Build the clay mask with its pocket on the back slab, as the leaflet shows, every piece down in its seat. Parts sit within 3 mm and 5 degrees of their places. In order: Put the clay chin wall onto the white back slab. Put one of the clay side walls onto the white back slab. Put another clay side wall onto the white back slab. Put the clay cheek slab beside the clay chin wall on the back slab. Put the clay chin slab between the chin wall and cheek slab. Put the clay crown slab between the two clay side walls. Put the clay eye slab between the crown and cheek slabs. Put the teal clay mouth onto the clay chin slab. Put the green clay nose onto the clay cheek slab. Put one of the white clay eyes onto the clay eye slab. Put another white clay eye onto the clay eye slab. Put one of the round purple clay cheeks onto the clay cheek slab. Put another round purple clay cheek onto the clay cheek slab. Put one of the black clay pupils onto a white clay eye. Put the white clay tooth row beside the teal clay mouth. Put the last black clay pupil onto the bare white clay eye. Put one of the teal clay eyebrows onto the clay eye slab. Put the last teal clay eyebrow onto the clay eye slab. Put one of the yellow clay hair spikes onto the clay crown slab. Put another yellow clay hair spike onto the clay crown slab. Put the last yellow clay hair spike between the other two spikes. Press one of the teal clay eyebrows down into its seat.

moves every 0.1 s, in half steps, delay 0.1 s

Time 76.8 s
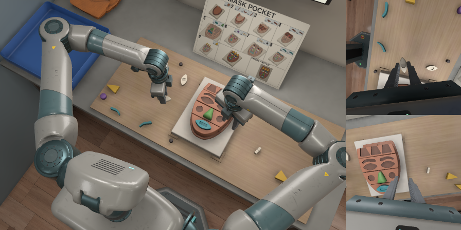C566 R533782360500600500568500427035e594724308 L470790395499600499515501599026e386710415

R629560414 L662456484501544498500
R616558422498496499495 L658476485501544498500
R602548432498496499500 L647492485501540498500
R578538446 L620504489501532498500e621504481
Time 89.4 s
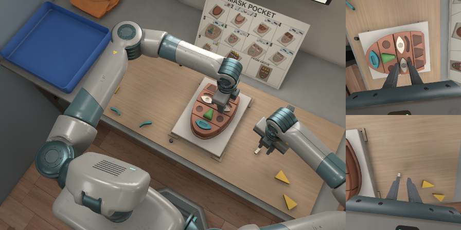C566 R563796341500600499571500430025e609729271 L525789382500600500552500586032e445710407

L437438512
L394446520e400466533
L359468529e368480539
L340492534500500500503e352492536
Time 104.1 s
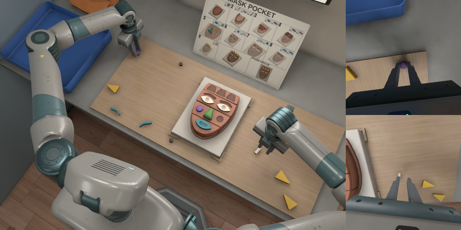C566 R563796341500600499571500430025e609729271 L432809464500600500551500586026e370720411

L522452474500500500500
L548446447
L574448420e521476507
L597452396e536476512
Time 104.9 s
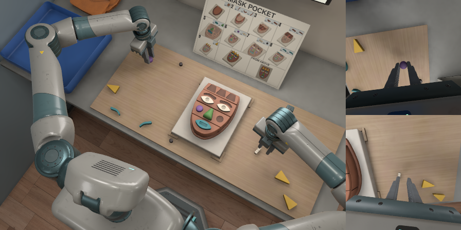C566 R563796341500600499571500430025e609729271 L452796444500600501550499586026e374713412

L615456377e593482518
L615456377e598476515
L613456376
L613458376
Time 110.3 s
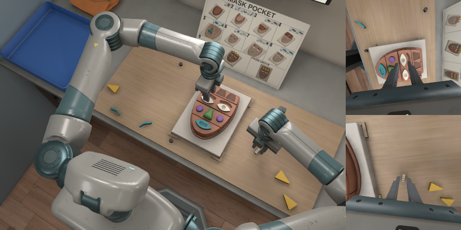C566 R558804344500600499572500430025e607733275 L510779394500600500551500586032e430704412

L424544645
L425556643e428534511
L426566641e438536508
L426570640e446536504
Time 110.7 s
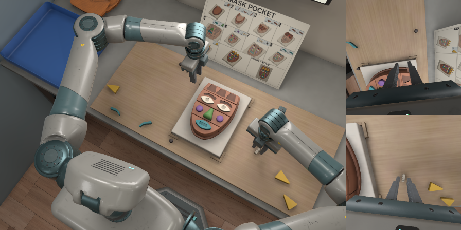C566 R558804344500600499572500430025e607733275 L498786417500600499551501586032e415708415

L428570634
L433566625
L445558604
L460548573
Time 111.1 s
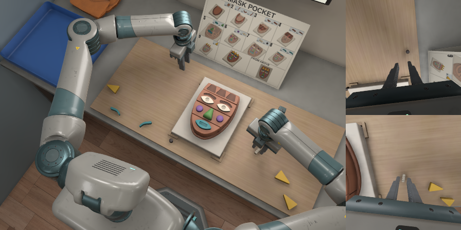C566 R558804344500600499572500430025e608734275 L487798439500600499551501586032e407714416

L477534543
L489518519
hold
hold
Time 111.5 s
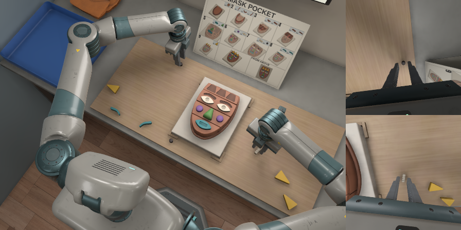C566 R558804344500600499572500430025e608734275 L483804447500600499551501586032e405719416

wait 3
R501498498
L501498496
hold
R499498497
hold
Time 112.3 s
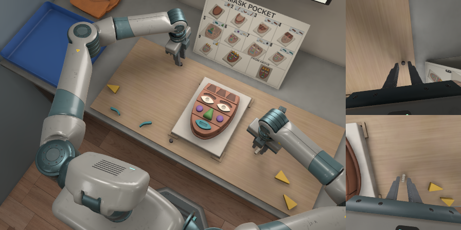C566 R558804344500600499572500430025e608734275 L483804447500600500551500586032e405719416

hold
L497510497
L497522497
L497530497
L498528499
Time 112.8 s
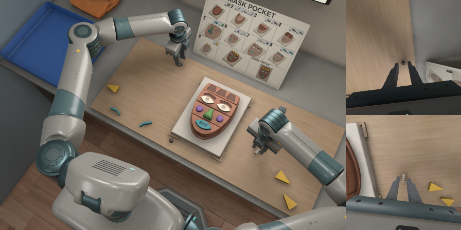C566 R558804343500600499572500430025e608734274 L483805446500600500551500586032e405720416

L500520500
hold
hold
L499500497500500500479
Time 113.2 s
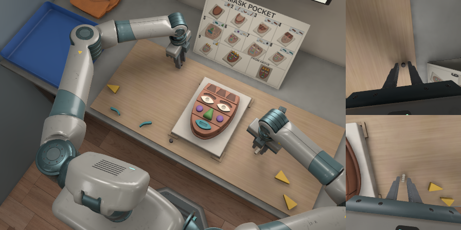C566 R558804343500600499572500430025e608734274 L483809447500600500550500586032e406722416

hold
hold
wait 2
L499490497500500500495
L499482496
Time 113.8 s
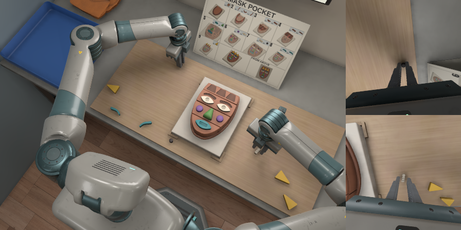C566 R558804343500600499572500430025e608734274 L483810447500600500550500586015e406722416

L504462489
L511446474
L526432443
L541424411e515458501
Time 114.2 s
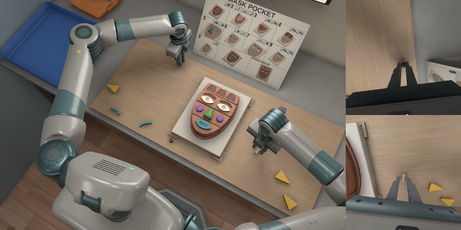C566 R558804344500600499572500430025e608734274 L484805445500600500550500586015e406720416

L555422384e532454500
L562420369500502500500
L565422362
L565424360
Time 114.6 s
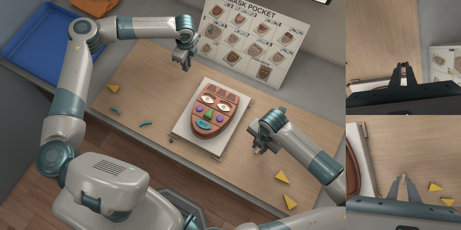C566 R558804343500600499572500430025e608734274 L492793429500600501551499586015e408713416

L565436360
L563452361e576472488
L558474376e577482486
L549492394e570494486
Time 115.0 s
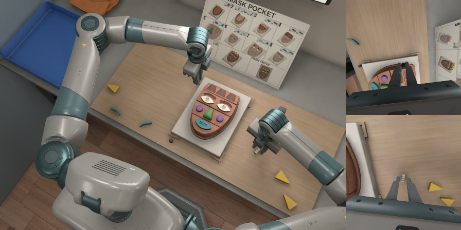C566 R558804343500600499572500430025e608734275 L503782407500600501551499586015e418707415

L532506424e550504490
R498498499 L521510450498502499500
L509508474
hold
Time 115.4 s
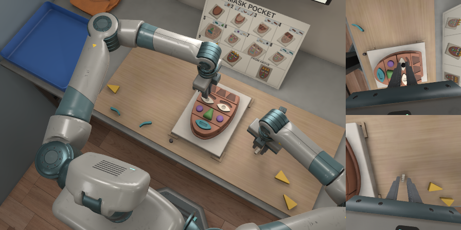C566 R559804343500600499572500430025e608734274 L510782393500600500551500586015e428706413

hold
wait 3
L496498501
hold
hold
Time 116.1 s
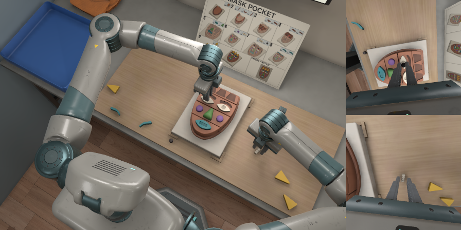C566 R559804343500600499572500430025e608734274 L510783391500600500552500586015e429706413

hold
hold
R498506499 L498508499
R496514499 L498516499
R496522499 L498522499
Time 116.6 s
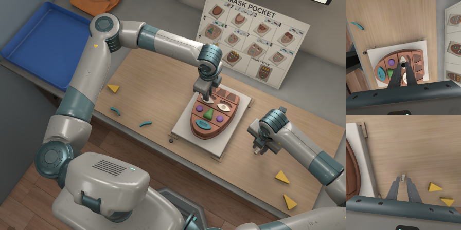C566 R559804343500600499572500430025e608734274 L510783391500600500552500586015e428706413

R498522499 L498520499
R498520499 L498516499
R498516499 L496514499
R496510499 L496512499
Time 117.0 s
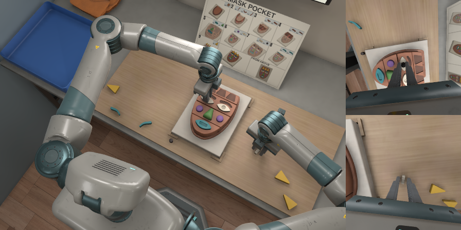C566 R559808343500600499572500430025e607736274 L510787391500600500552500586015e429709413

R498506499503502499500 L496510499
L496506499
hold
R498498499500500500500
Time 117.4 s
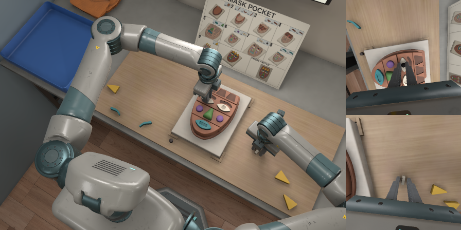C566 R559810343500600500571500430025e607737274 L510788391500600500552500586015e429710413

hold
hold
hold
hold
R498498499500500500483 L498502499500500500510
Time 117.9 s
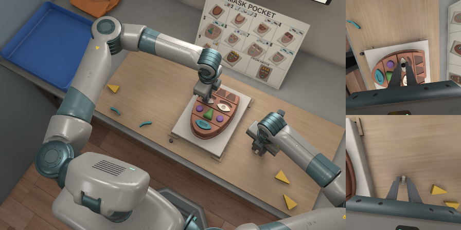C566 R559810343500600500571500430025e607737274 L510788391500600500552500586015e428710413

L498500499500500500506
hold
hold
R496496499 L497494497
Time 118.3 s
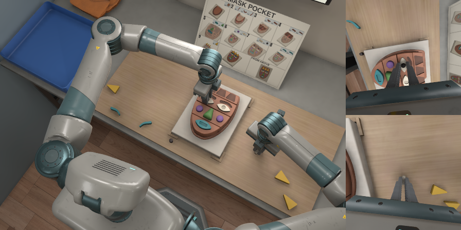C566 R559810344500600500571500430010e607737274 L510789391500600500552500586021e429710413

R496490499500500500497 L497488497
R496480501500498500500 L494478498500502500500
R488460504500488500500 L481462493500512500500
R473442510500476500500 L462448487500528500500
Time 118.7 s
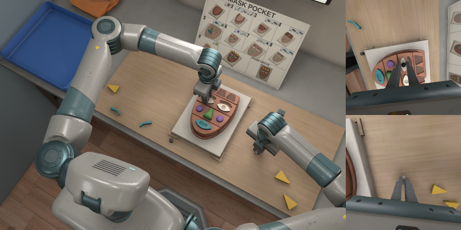C566 R558809343500600500571500430010e607736274 L510787391500600500552500585021e428709413

R447428520500450500500 L428452475500554500500
R420422529500426500500 L396466464500578500503e417478514
R400420537500406500500 L371492456500594500500e402492513
R393420541501398498500 L363512450500602500500
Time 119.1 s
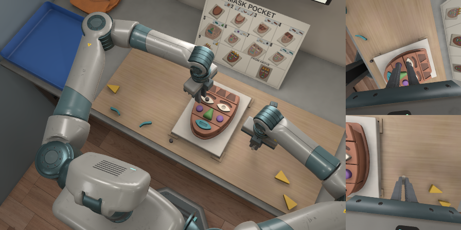C566 R552799346499600500585501448010e606732281 L501780388500600500571500570024e420705414

R390422542501394498500 L361532450499606502500
R391422541500394500500e448452613 L361546448499606502504
R391430541498394499500e442454611 L361556448499606502500
R393440541498394499500e435458609 L365560449499602502500
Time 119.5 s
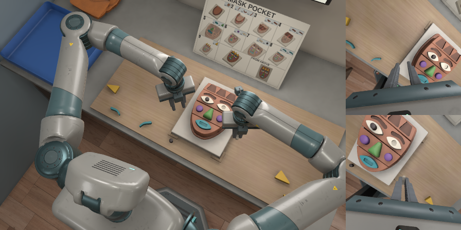C566 R535786353500600500600500504010e599726299 L479784380500600501598499519028e403707416

R393460541500396500500e431472601 L378554454499592502500
R397478541500398500500 L395546460499580502500
R408500534499410502500 L424532469497560501500
R423514528499422502500 L448522478499540502503
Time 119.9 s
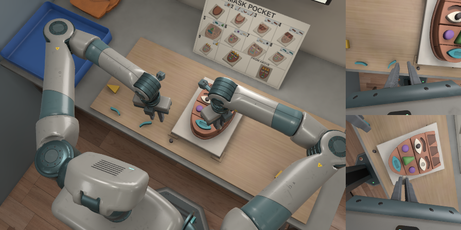C566 R517778360501600500581500559010e589720316 L459793373500600501594500466028e387713415

R444524521501444503500 L473512486499522502500
R464524513502464501500
R482516504502482501500
R492508499 L501498498500500500500
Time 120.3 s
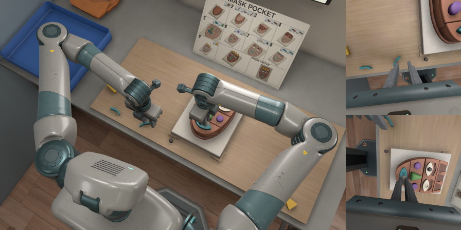C566 R506781365500600500554500584010e581721325 L452796370500600500586500449031e381715414

hold
hold
hold
R501498498
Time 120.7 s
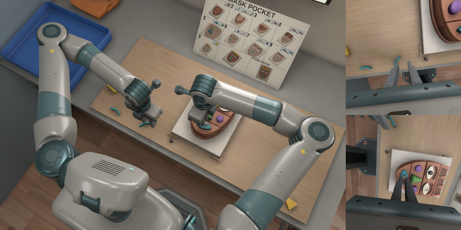C566 R505783365500600500551500586010e580722325 L452796371500600500586500449031e381715414

hold
L501498496
R503498497 L504498495
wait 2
R501498498
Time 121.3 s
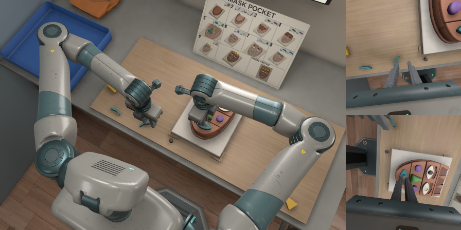C566 R506783365500600500551500586010e580722325 L452796370500600500586500450031e382715414

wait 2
R499506497500498500500
R499516497
R499522497
R501520498
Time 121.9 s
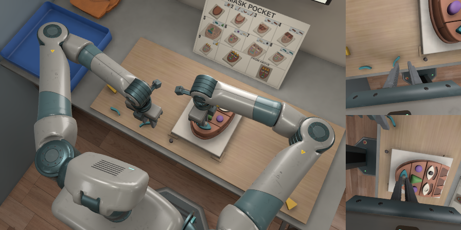C566 R505784365500600500550500586010e580723325 L452796370500600500586500450031e382715414

R501516498
R501514498
R501512496
R501510496
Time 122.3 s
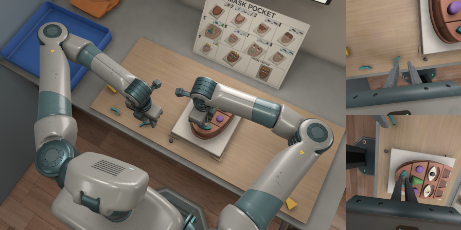C566 R505787365500600500550500586010e580725325 L453796370500600500586500450031e382715414

hold
R499502497
hold
hold
R501500498500500500506
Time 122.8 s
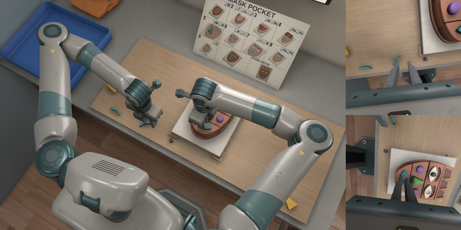C566 R505788365500600500550500586010e580726325 L453796370500600500586500450031e382715414

hold
R501498498
hold
R501492498
R501482496
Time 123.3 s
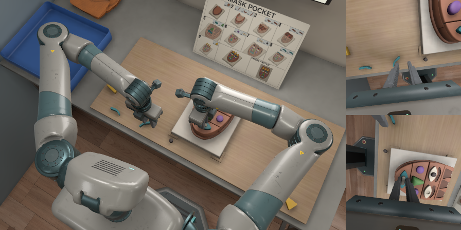C566 R505788365500600500550500586016e580726325 L453796370500600500586500450031e382715414

R510466489500502500500 L506498494
R529448478500506500500 L515500486
R559448457500514500500 L537504473
R597466434500522500500 L563508454
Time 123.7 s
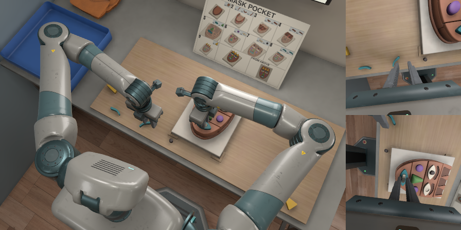C566 R507784364500600500551500586016e581723324 L453796370500600500586500450031e383715414

R622496415500528500508 L583516438
R636524407500532500500 L594526431e647528504
R636542405500532500509 L583532438
R634548407500532500500 L559532453
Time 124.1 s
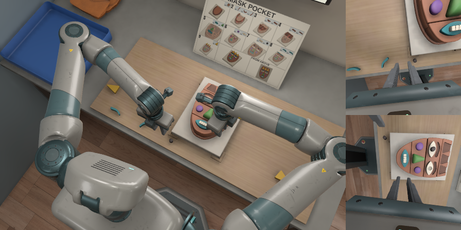C566 R524781353500600500563500578024e595722307 L465799362500600500586500449031e402719416

R632552406498532499508e572520328 L533526471
R634552407498532499500e559514324
R634552407498532499509e546506323
R634552407500532500500
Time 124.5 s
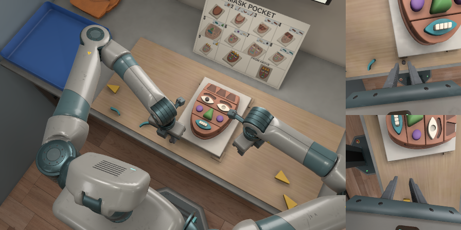C566 R546790338499600500576500565041e608726279 L473804356499600500586501450031e414723415

R628550411500530500500
R617548418501528498500
R595542433499522497500
R567536453499516497500
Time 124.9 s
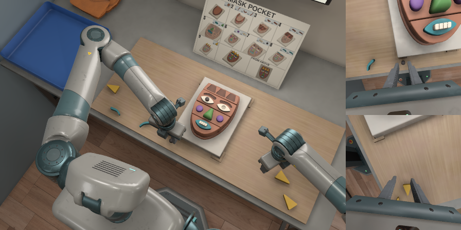C566 R568798323499600500586501551050e612726251 L473804356500600500586500450031e414723415

R539526473
hold
hold
hold
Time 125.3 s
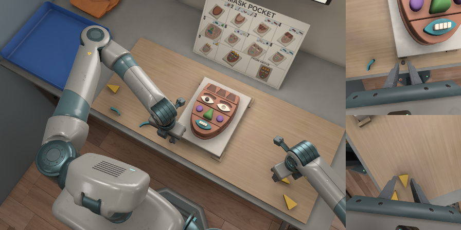C566 R577804317500600500589500545050e612727241 L473804356500600500586500450031e414723415

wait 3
R494498500 L496500499
hold
hold
L496498501
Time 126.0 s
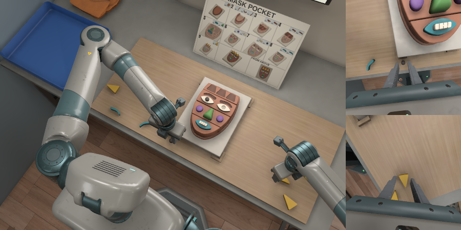C566 R577804317500600500589500545050e612727241 L473804356500600500586500449031e414723415

hold
hold
L498498499
L498506499
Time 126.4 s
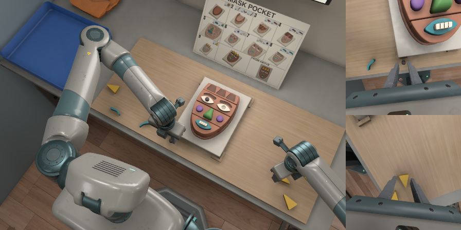C566 R577804317500600500589500545050e612727241 L472804356500600500586500450031e414723415

L500516500
L500526500
L498530499
L498524499
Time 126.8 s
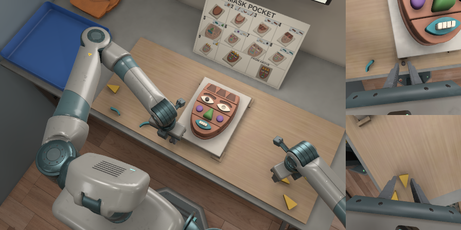C566 R577804317500600500589500545050e612727241 L473807356500600500586500450031e414724415

L498516499
L498508499
hold
L498500499500500500480
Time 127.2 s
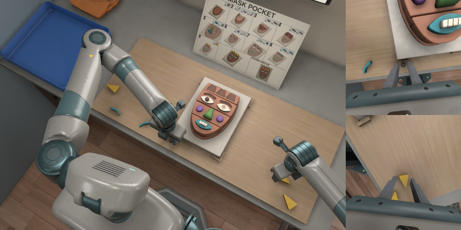C566 R577804317500600500589500545050e612727241 L473809356500600500586500449031e414727414

hold
hold
hold
L498494499
L498484499500500500495
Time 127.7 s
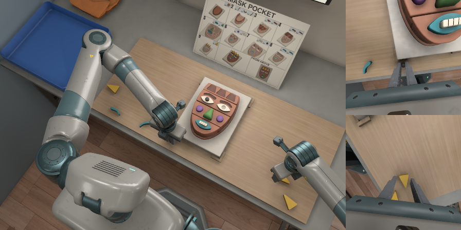C566 R577804317500600500589500545050e612727241 L473810356500600500586500449015e414727414

L501464503500498500500
L511440506500494500500
L525416513500488500500
L545396522500480500500
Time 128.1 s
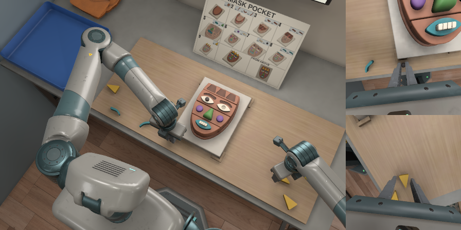C566 R577804317500600500589500545050e612727241 L473805356500600500587500450015e414724415

L565386533500472500500
L583382541500464500500
L601396550500456500500
L620420558500448500500
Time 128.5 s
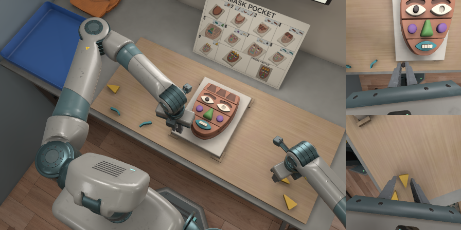C566 R577804317500600500589500545050e612727241 L483788361499600500593500463015e418711415

L636450566501442498500
L647476572501438498500e589482476
L643498571501440498500e589498474
L632516565503444499500
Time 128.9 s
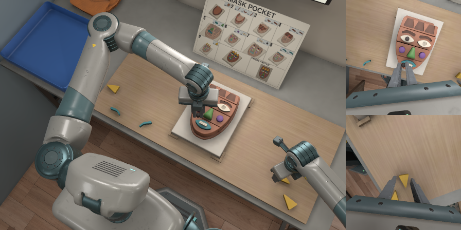C566 R577804317500600500589500545050e612727241 L504777371499600499600501493015e430705412

L606526554503454497500
L574532538503468497500
L541526523503482497500
hold
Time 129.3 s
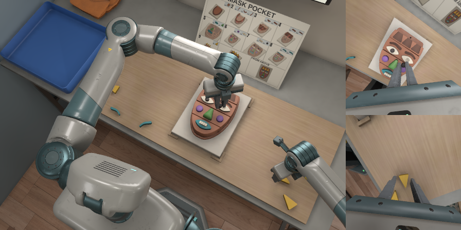C566 R577804317500600500589500545050e612727241 L523780381499600499598501521015e443706408

L503508503
hold
hold
hold
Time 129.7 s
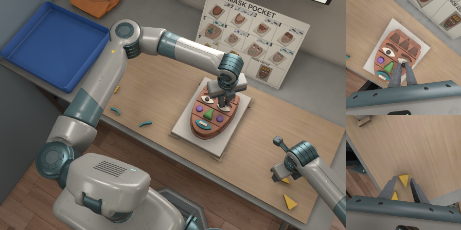C566 R576804317500600500589500545050e612727241 L526783382500600500597500524015e445708407

L499506502
L499514502
L499520502
L498520499
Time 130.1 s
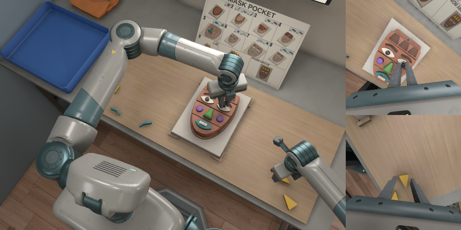C566 R577804317500600500589500545050e612727241 L526784382499600500597501524015e445709407

L498518499
L496514499
L496512499
L497510497
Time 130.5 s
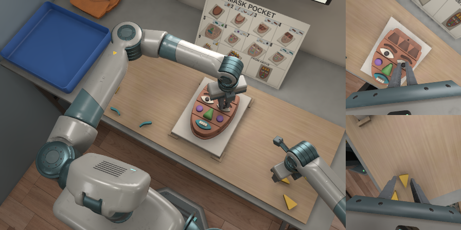C566 R577804317500600500589500545050e612727241 L526787382499600500597501524015e445711407

hold
hold
hold
L498500499500500500510
L498500499500500500506
